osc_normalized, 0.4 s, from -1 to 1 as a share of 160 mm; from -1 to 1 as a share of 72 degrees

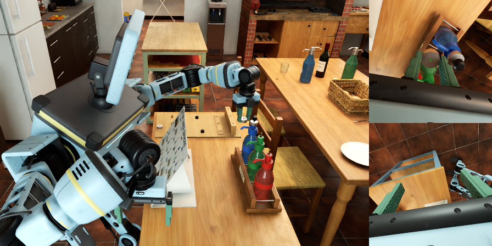R 421 -298 359, 0 -1 -100, -94 -34 0, 110. L 521 446 284, 0 0 -100, 75 66 1, 33. Base. Camera 699 -749 941, -31 80 -50, 93 37 2

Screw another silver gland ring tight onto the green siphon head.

[0.000, 0.000, 0.000, 0.000, 0.000, 0.000, -1.00, 0.396, -0.345, 0.166, -0.004, 0.003, 0.085, 0.99, 0.000, 0.000, 0.000]
